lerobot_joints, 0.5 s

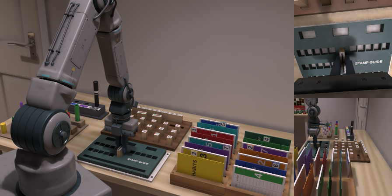R joints -21 36 -1 130 3 14 -6, 411 129 842, 0 0 -100, 39 -92 0, 11. Torso joints 559. Base. Camera -271 -719 1532, 63 66 -41, 73 -69 1
{"j1.pos": -21.2, "j2.pos": 35.7, "j3.pos": -1.2, "j4.pos": 130.4, "j5.pos": 3.0, "j6.pos": 13.7, "j7.pos": -5.8, "grip.pos": 10, "t1.pos": 559.4, "forward.pos": 0.0, "left.pos": 0.0, "turn_left.pos": 0.0}

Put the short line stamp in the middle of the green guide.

{"j1.pos": -21.2, "j2.pos": 36.1, "j3.pos": -1.1, "j4.pos": 130.4, "j5.pos": 3.0, "j6.pos": 13.4, "j7.pos": -5.8, "grip.pos": 24, "t1.pos": 559.4, "forward.pos": -0.1, "left.pos": 0.0, "turn_left.pos": 0.0}
